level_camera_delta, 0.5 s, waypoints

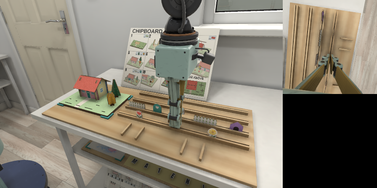R 86 334 437, 0 100 0, -46 0 -89, 2. Base. Camera 382, -3 47 88, 100 6 0

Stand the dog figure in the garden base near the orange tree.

R468441514500500500498 B500500500
